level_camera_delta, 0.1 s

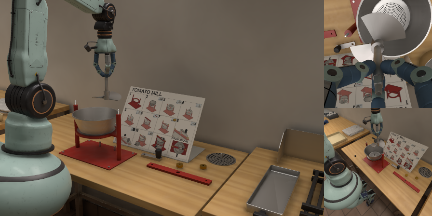R -231 240 1356, 2 100 1, -34 -1 94, 8, tips 0 -12 145, 10 6 146, -10 6 146. Base. Camera 616, 1 27 96, 100 -3 0

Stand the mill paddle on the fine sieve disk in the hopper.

R463540504501500501503t500519489i475487482m525485481 B500500500
